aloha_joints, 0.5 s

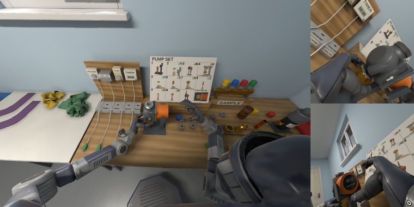R joints 90 12 -54 70 126 -91 -52, 421 -263 201, 27 96 0, 68 -19 71, 89, tips 15 -5 124, 24 99 125, 6 98 126, -10 40 66, -21 39 59. L joints 44 42 -118 80 67 29 66, 472 -76 130, 8 -100 -1, -100 -8 0, 60, tips 15 -9 125, 24 -84 125, 6 -84 126, -10 -40 66, -21 -40 59. Torso joints 685. Base. Head -14 49. Camera 108 -19 693, 64 -16 -75, -25 -97 0
[0.770, 0.727, -2.063, 1.389, 1.176, 0.499, 1.157, 0.62, 0.015, -0.009, 0.125, 0.024, -0.084, 0.125, 0.006, -0.084, 0.126, -0.010, -0.040, 0.066, -0.021, -0.040, 0.059, 1.566, 0.208, -0.940, 1.217, 2.192, -1.593, -0.915, 0.92, 0.015, -0.005, 0.124, 0.024, 0.099, 0.125, 0.006, 0.098, 0.126, -0.010, 0.040, 0.066, -0.021, 0.039, 0.059, 0.685, 0.000, 0.000, 0.000, -0.251, 0.851]

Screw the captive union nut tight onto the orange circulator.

[0.359, 1.115, -2.267, 0.959, 0.766, 0.970, 2.068, 0.62, 0.015, -0.009, 0.125, 0.024, -0.085, 0.125, 0.006, -0.084, 0.126, -0.010, -0.040, 0.066, -0.021, -0.039, 0.060, 1.568, 0.207, -0.940, 1.213, 2.191, -1.598, -0.918, 0.92, 0.015, -0.005, 0.124, 0.024, 0.098, 0.125, 0.006, 0.098, 0.126, -0.010, 0.040, 0.066, -0.021, 0.039, 0.059, 0.686, 0.000, 0.000, 0.000, -0.250, 0.851]
